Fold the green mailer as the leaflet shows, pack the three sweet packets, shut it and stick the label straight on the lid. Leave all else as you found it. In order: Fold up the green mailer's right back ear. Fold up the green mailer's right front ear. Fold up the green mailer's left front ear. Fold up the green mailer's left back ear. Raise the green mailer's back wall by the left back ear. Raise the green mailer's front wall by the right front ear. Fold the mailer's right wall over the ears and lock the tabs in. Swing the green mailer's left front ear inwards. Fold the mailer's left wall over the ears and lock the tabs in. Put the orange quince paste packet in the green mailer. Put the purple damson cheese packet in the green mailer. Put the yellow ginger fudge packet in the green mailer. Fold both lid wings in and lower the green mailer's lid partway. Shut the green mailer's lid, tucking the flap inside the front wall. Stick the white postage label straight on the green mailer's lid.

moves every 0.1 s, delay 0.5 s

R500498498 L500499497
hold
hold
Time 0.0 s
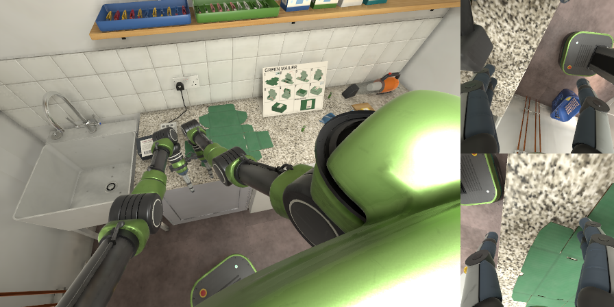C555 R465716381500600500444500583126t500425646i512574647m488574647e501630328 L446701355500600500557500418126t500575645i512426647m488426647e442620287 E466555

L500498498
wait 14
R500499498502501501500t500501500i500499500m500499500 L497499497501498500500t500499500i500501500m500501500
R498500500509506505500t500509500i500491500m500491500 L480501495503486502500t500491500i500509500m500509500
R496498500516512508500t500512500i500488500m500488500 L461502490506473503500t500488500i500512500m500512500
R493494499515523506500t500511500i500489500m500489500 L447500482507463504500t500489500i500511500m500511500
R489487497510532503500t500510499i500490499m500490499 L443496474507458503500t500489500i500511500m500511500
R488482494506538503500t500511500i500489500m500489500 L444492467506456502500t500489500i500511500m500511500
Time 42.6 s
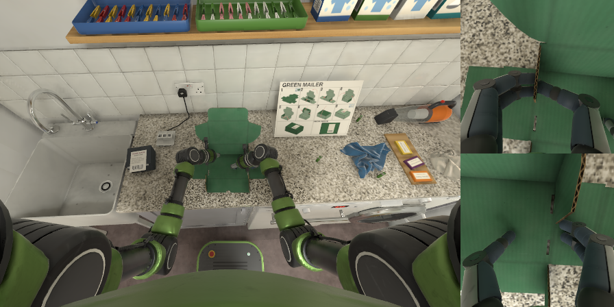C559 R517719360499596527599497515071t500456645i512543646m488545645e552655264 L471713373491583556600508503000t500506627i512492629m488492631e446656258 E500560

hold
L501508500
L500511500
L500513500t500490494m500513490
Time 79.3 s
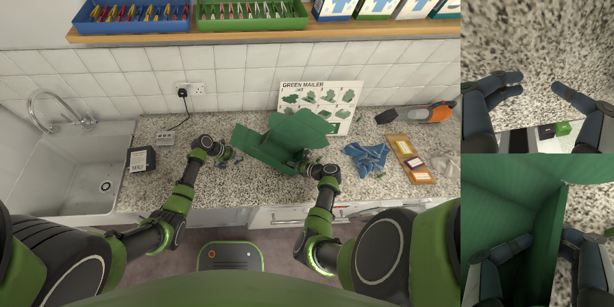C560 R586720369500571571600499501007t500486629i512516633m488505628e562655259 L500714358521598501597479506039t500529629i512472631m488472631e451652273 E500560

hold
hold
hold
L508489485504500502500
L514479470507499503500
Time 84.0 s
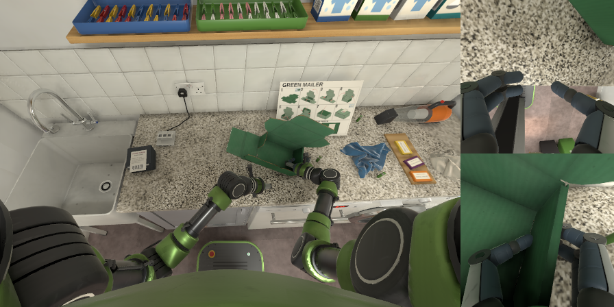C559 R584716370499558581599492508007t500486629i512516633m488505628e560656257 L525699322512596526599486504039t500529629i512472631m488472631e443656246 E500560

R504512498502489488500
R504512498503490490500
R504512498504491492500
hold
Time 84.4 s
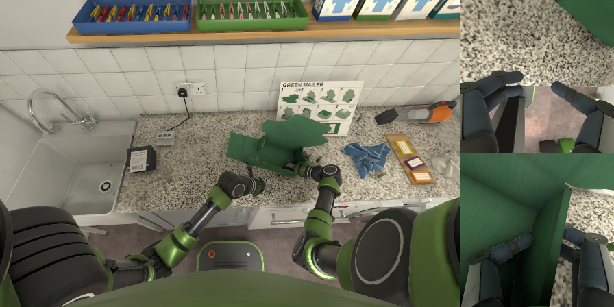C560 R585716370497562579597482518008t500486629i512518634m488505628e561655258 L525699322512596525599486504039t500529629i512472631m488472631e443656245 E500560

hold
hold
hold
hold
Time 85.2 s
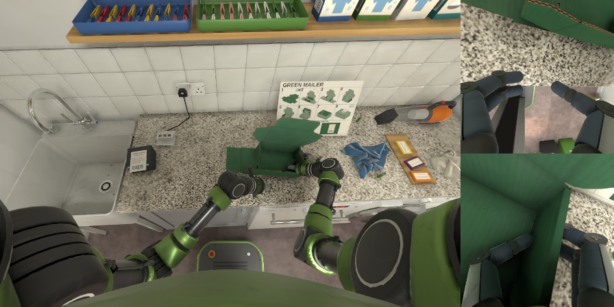C559 R586718369498568573590469531008t500486629i512518634m488505628e563655261 L525699322512596525599486504039t500529629i512472631m488472631e443656245 E500560

R500503499
R500503499
hold
hold
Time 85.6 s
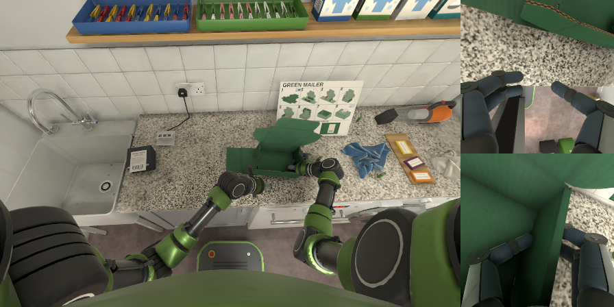C560 R586718369498568574590469531008t500486629i512518634m488505628e563655260 L525699322512596525599486504039t500529629i512472631m488472631e443656245 E500560

hold
R501504499t500513492i500485492m500496497
R501503499t500504498i500495498m500498499
R501502499t500499500i500501500m500501500
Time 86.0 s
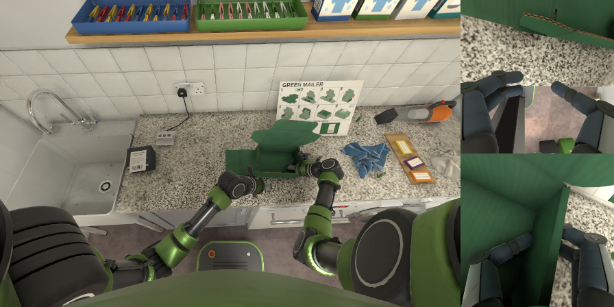C560 R585717369497567575589468532008t500486629i512517634m488505628e562655260 L525699322512596525599486504039t500529629i512472631m488472631e442656245 E500560

R501501500505499501500t500498500i500502500m500502500
R500500500505502504500t500497500i500503500m500504500
R499499500504507509500t500496499i500504499m500505500
R498499500503510512500t500492499i500505497m500513501
R498499500502512513500t500494500i500503497m500512502
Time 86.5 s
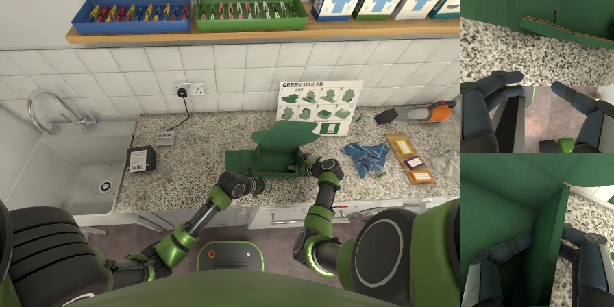C560 R585717369497566575589468532008t500486629i512517634m488505628e562655259 L525699322512596525599486504039t500529629i512472631m488472631e442656245 E500560

R498498500502513514500t500497501i500500498
R498498500501513514500m500505501
R498497500501513514500i500498499
R498497501500513513500t500501500
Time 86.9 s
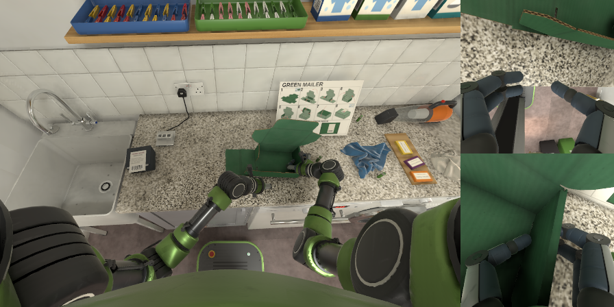C560 R585716369496565576591471529015t500482629i512521634m488508628e561655259 L525699322512596525599487504039t500529629i512472631m488472631e442656245 E500560

R498497500500509509500
R499498500
R499499499501502502500 L499500499
hold
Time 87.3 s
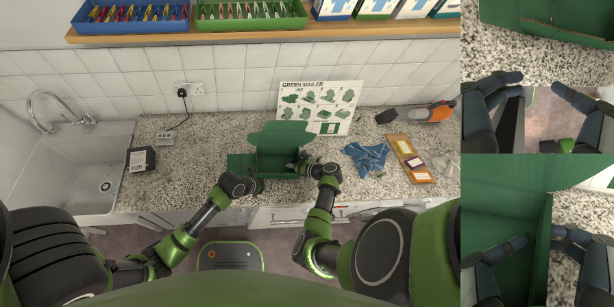C560 R584716369498564577598485516027t500477630i512523632m488520630e560655257 L525699322512596525599487504039t500529629i512472631m488472631e442656244 E500560

hold
hold
hold
hold
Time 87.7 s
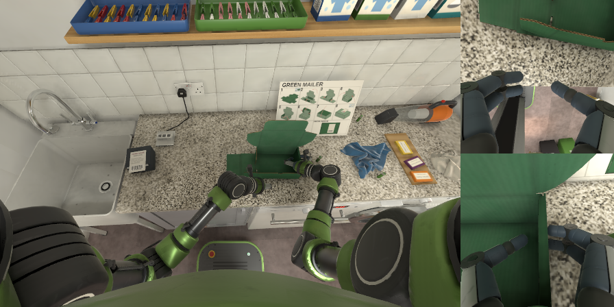C560 R584715370499564576600496504026t500478630i512522631m488521630e560656256 L525699322512596525599487504039t500529629i512472631m488472631e442656244 E500560

R499498499
R499498498
hold
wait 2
R500499499499500500500t500504500i500496500m500496500
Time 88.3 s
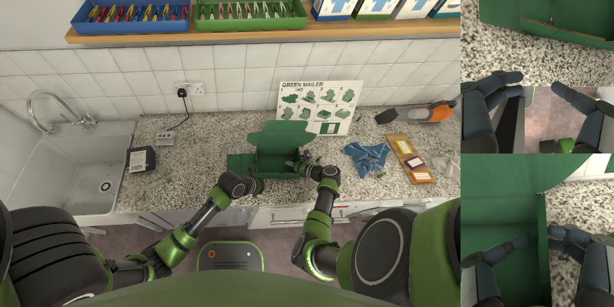C560 R584715370499564577600497504026t500478630i512522631m488521630e559656256 L525699322512596525599487504039t500529629i512472631m488472631e442656244 E500560

R501500499495501501500t500505500i500495500m500495500
R503501498490503501500t500505500i500495500
R504502498486504502500t500505500i500495500m500495500
R505502498486505502500t500505500i500495500m500495500
R504503498490504501500t500505500i500495500m500495500
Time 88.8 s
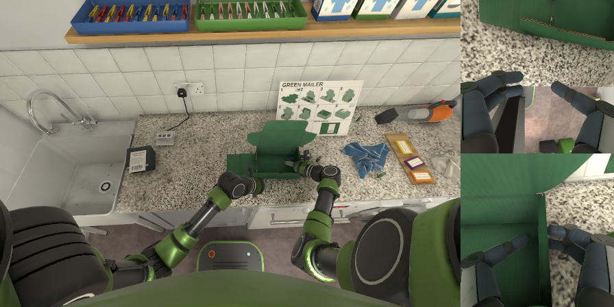C560 R584715369499564577600497504026t500478630i512522631m488521630e559656255 L525699322512596525599487504039t500529629i512472631m488472631e442656244 E500560

R502505498494502501500t500505500i500495500m500495500
R500505498t500505500i500495500m500495500
R500506499t500499500i500495500m500501500
R500509499t500502498i500499499m500499499
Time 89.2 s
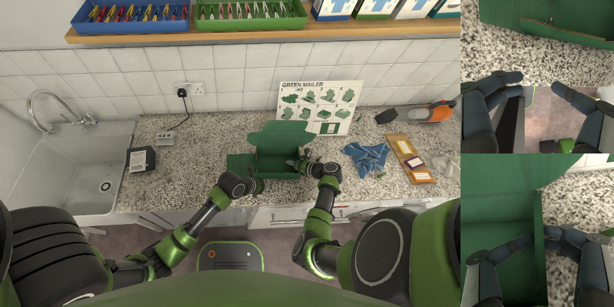C560 R585716369500572569600499501014t500484630i512516631m488515630e560655257 L525699322512596525599487504039t500529629i512472631m488472631e442656244 E500560

R500512499t500504497i500498498m500498498
R499512499t500506496i500498497m500496498
R499511499i500497498
R499511499t500505498
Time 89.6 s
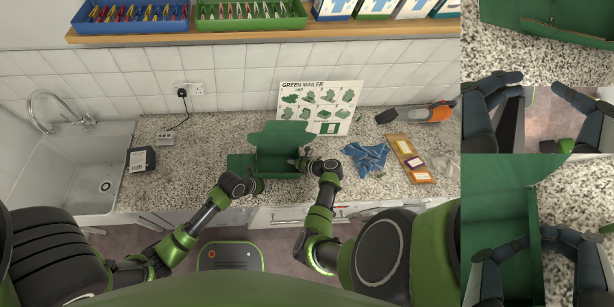C560 R586717368501577564600500499006t500488630i512511631m488511631e561655259 L525699322512596525599487504039t500529629i512472631m488472631e442656244 E500560

hold
R500511499
hold
hold
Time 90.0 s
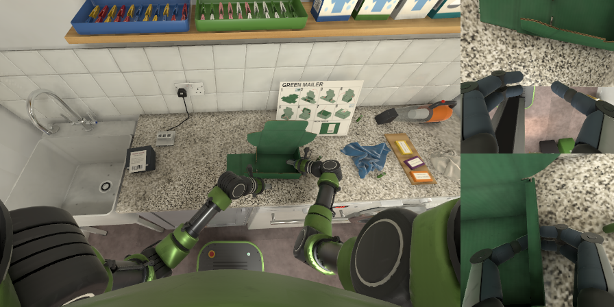C560 R586720369501577564600500499005t500488629i512511630m488511630e562655260 L525699322512596525599486504039t500529629i512472631m488472631e442656245 E500560

R499510499
hold
hold
R499511499 L503502507497503492500
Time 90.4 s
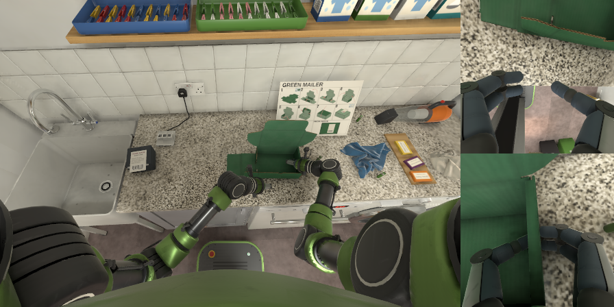C559 R586720369501578563600500499005t500488629i512511630m488511630e563655262 L525699322512596526599486504039t500529629i512472631m488472631e442656245 E500560

L506504513494505484500
L507505519492507478500
L508505521492508475500
R499511499503500500500 L508507523492509474500
L508510525492508475500
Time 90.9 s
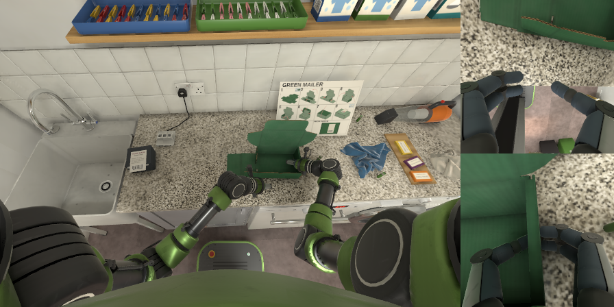C559 R586720369501578562600500498005t500488629i512511630m488511630e563655262 L525699322513596525599486503039t500529629i512472631m488472631e442656245 E500560

L507516528494506479500
L506521529496504485500
L504519527497502491500
L502513524
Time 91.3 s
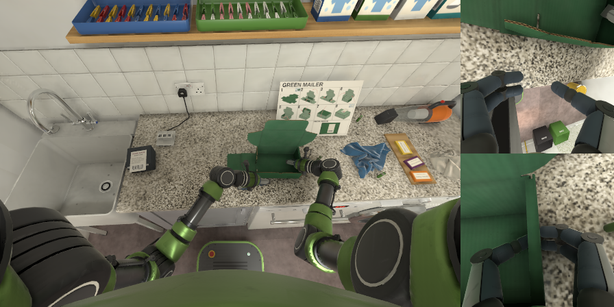C559 R587720369501578562600500498005t500489629i512511630m488511630e563655262 L528701327537592515593463498039t500529629i512472631m488472631e444656247 E500560

L499506522
L497502522500500500500
L499500525
L502500527
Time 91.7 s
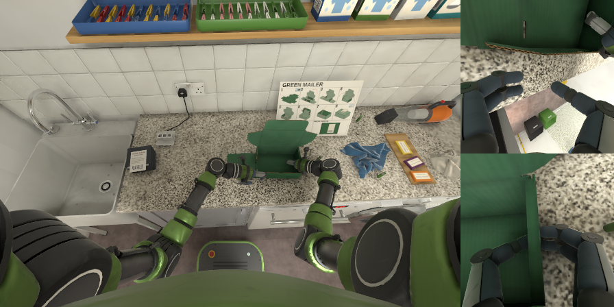C559 R587720369501578562600499498005t500489629i512511630m488511630e563655262 L531706336557582506582443495039t500529629i512472631m488472631e448656255 E500560

L508500528
L514500526
L522500522
L527500517
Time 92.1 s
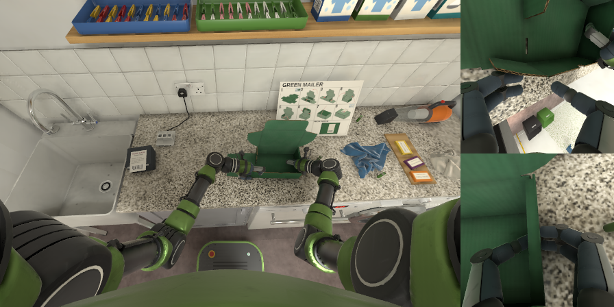C559 R587720369501578562600499498005t500489629i512511630m488511630e563655262 L530708343559580505581441495039t500529629i512472631m488472631e451655263 E500560

L526500513
L524500510
L522500507
L522500504
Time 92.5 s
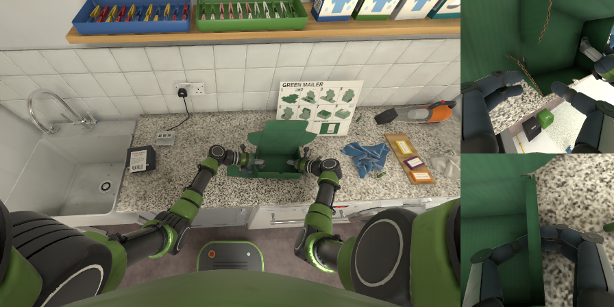C559 R587720369501578562600499498005t500489629i512511630m488511630e563655262 L533708352559580505581441495039t500529629i512472631m488472631e454653272 E500560

L522500498
L521500495m500502500
L519500490
L515500489m500502499
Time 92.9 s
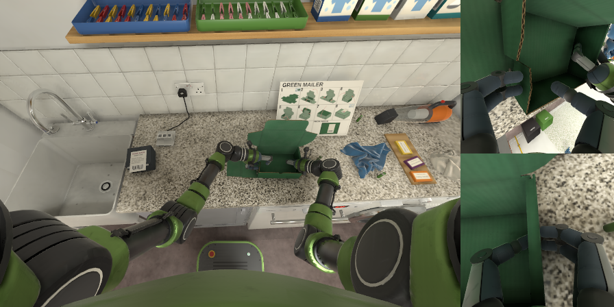C559 R587720369501579562600499498005t500489629i512511630m488511630e563655262 L541708356559581505581441495040t500529629i512472631m488471631e459650279 E500560

L510500491
hold
hold
hold
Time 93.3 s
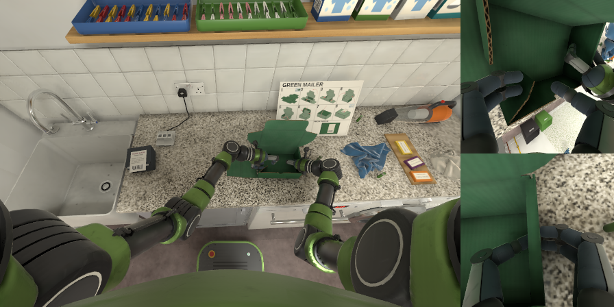C559 R587720369501579562600499498005t500489629i512511630m488511630e563655262 L547708356559581505581441495040t500529629i512472631m488471631e462648281 E500560

L496497504
L491491509
L487477511
L486467510
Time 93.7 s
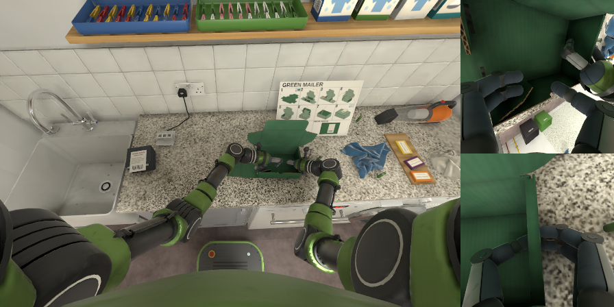C559 R587720369501579562600499498005t500489629i512511630m488511630e563655262 L550708353559581505581441495039t500529629i512472631m488472630e463649280 E500560

L490471506
Lm500500501
hold
hold
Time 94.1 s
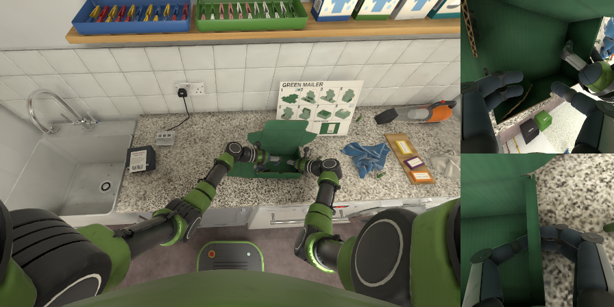C559 R586721369501579562600499498005t500489629i512511630m488511630e563655262 L549707355559581505581441495039t500529629i512472631m488472630e462649280 E500560

hold
L501500500
hold
hold
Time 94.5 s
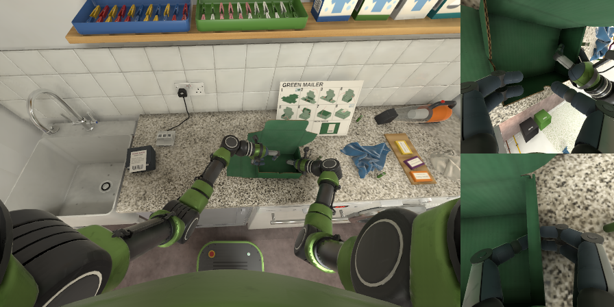C559 R587720369501579562600499498005t500489629i512511630m488511630e563655262 L546698357559581505581441495039t500529629i512472631m488473630e460649279 E500560

L502500501
hold
hold
hold
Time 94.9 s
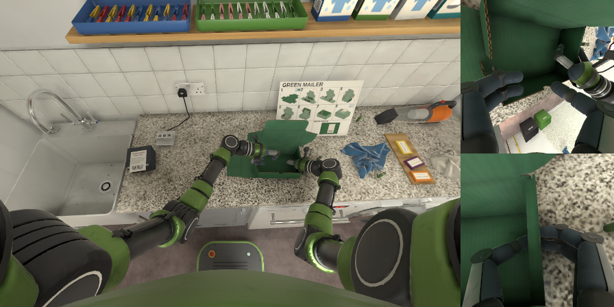C559 R587720369501579562600499498005t500489629i512511630m488511630e563655262 L545698357559581505581441495039t500529629i512472631m488472631e460649279 E500560

hold
L483501496
L466502492
L459507487
L464513487
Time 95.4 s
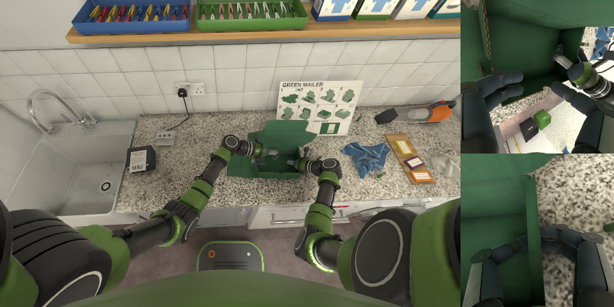C559 R587721369501579562600499498005t500489629i512511630m488511630e563655262 L546698357559581505581441495039t500529629i512472631m488472631e461649279 E500560

L478522490
L492527496
L505524502
R499511499 L514517507
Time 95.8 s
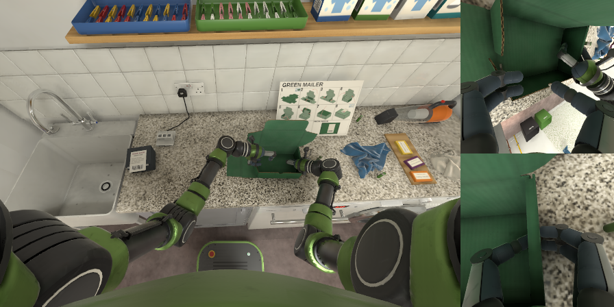C559 R586721369501579562600499498005t500489629i512511630m488511630e563655262 L539698355559581505581441495039t500529629i512472631m488472631e458650277 E500560

R499512499 L521510509
L525505510
L527502508
L527500507
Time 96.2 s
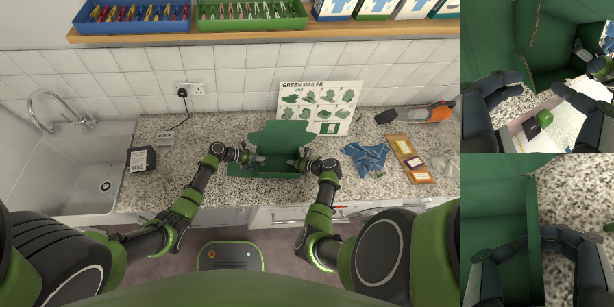C559 R587720369501579562600499498005t500489629i512511630m488511630e563655262 L533705352559581505581441495039t500529629i512472631m488472631e454652272 E500560

L526500502m500500499
L524500497500501500500
L521500491497507500500
L518499487495513501500
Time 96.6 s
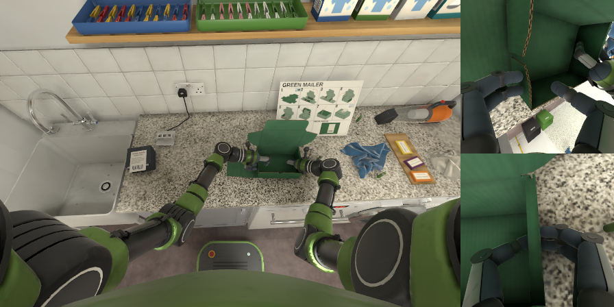C559 R587721369501579562600499498005t500489629i512511630m488511630e563655262 L539708355559581505581441495039t500529629i512472631m488472631e458650277 E500560

L513500486495513501500
L509500488
L505501490
L502500492
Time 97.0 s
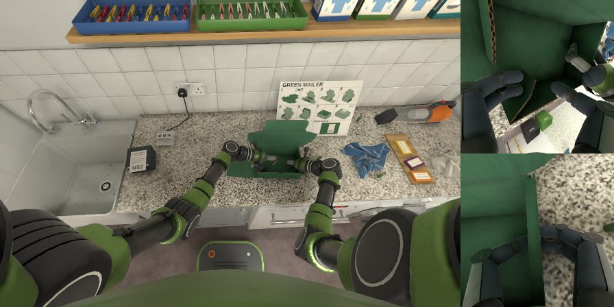C559 R587721369501579562600499498005t500489629i512511630m488511630e563655262 L547708355559581504581441494040t500529629i512472631m488472630e462648281 E500560

Lm500501500
hold
hold
hold
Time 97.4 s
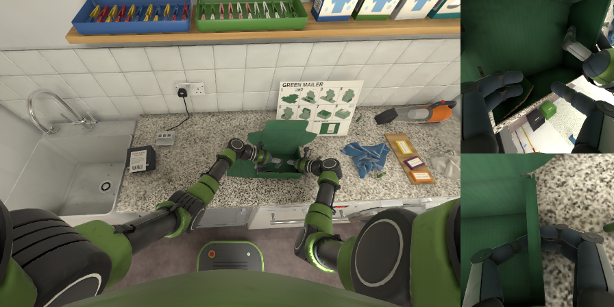C559 R587721369501579562600499498005t500489629i512511630m488511630e563655262 L551708351558581493580442487040t500529629i512472631m488472630e465646286 E500560

Lm500501500
hold
hold
L499498507503492500500
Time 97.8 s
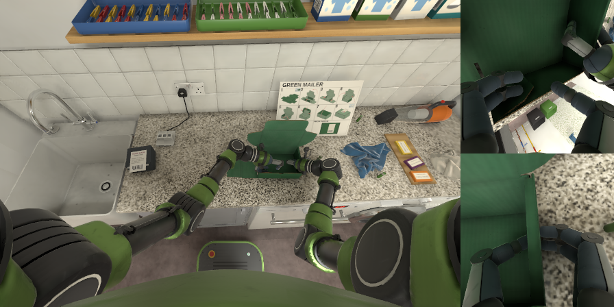C559 R587721369501579562600500499005t500489629i512511630m488511630e563655262 L551708349558581493580441487040t500529629i512472631m488472630e465646284 E500560

L497493513505486499500
L494478516505486499500
L488466515503491500500
L470467515501496505500
L451476514498498511500
L436486514497499515500m500499500
L430490515497499516500
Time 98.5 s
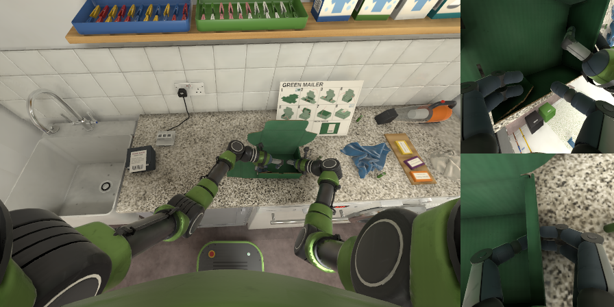C559 R587721369501579562600500499005t500489629i512511630m488511630e563655262 L551708351559581499581442490039t500529629i512472631m488472631e464648282 E500560

L428495515497499517500
L429499515496500518500
L432512513496500518500
L438525512497500517500
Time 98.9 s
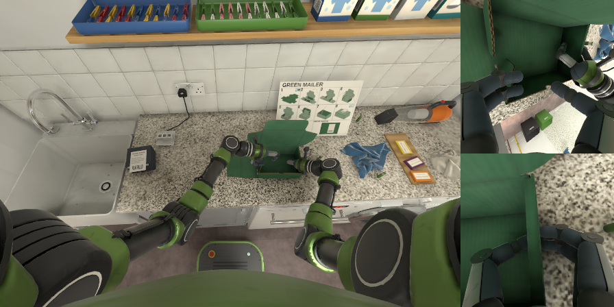C559 R587721369501579562600500499005t500489629i512511630m488511630e563655262 L542698356555583505583445495039t500529629i512472631m488473630e459650278 E500560

L451545508498500514500
L466557505499500511500
L482557501500500509500
L493548501500500508500
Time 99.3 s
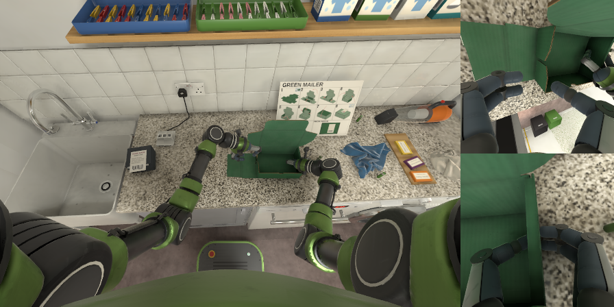C559 R587721369501579562600499499005t500489629i512511630m488511630e563655262 L519696361539592502592461498040t500529629i512472631m488472631e455651278 E500560

L499531500
hold
hold
hold
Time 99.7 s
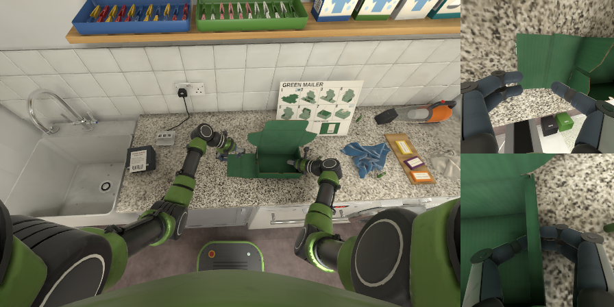C559 R587721369501579562600499499005t500489629i512511630m488511630e563655262 L501707364524597500597476499040t500529629i512472631m488472631e452650281 E500560

hold
L502507499500499502500
L504512498500499504500
L507512498
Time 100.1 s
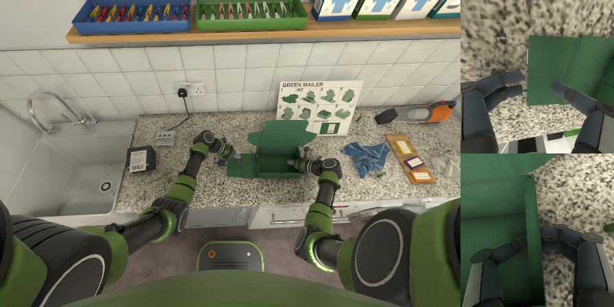C559 R587721369501579562600499499005t500489629i512511630m488511630e563655262 L499720364518598500598482499040t500529629i512472631m488472631e453649283 E500560

L510507499
L511503500
L510501500
L508498500500500495500
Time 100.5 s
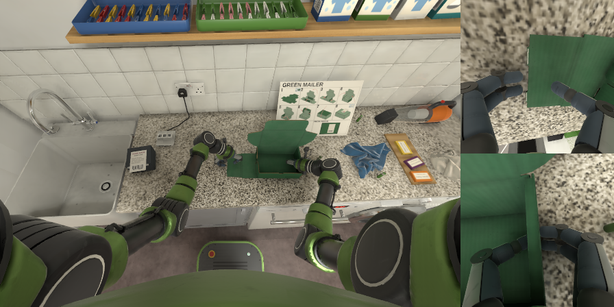C559 R587721369501579562600499499005t500489629i512511630m488511630e563655262 L499721364517599500599483499040t500529629i512472631m488472631e453649283 E500560

L505495500500500490500m500501500
L504492500500500486500i500503500m500503500
L503490500500500485500i500504499
L503488500500500487500i500505499m500506499
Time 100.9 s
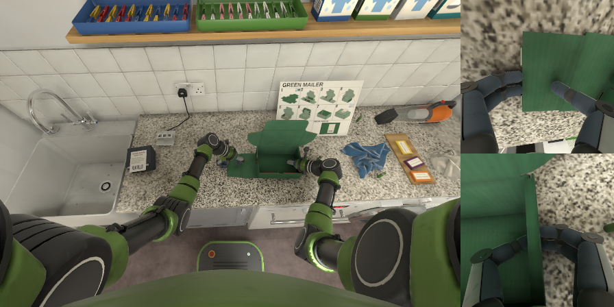C559 R587721369501579562600499499005t500489629i512511630m488511630e563655262 L501723363514599500599486500040t500529629i512472631m488471630e454649283 E500560

L504486500500500490500i500507498
L505484500m500508498
L507483500i500508498
L509482500500500501500i500509497m500509498
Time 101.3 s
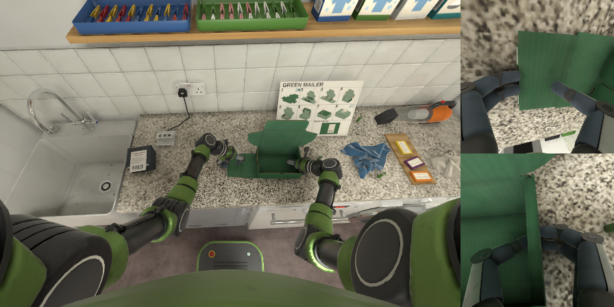C559 R587721369501579562600499499005t500489629i512511630m488511630e563655262 L503722363524597500597476500043t500529629i512468632m488468631e454649283 E500560

L512482500500500503500m500509498
L515482500500500505500i500508498
L517483500500500505500i500507498m500507499
L520485500
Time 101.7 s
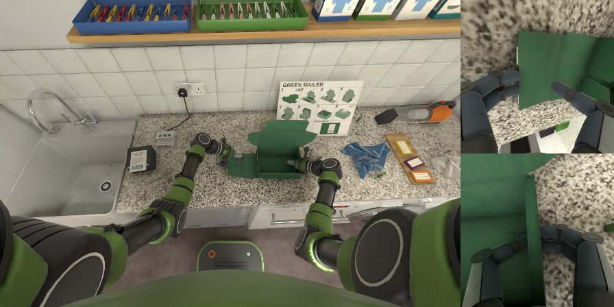C559 R587721369501579562600499499005t500489629i512511630m488511630e564655262 L503717363534594500594466500043t500529629i512468632m488468631e452650282 E500560

L521486500i500504499
L516491500i500502500
L510495500i500497501m500503500
Li500495502m500498501
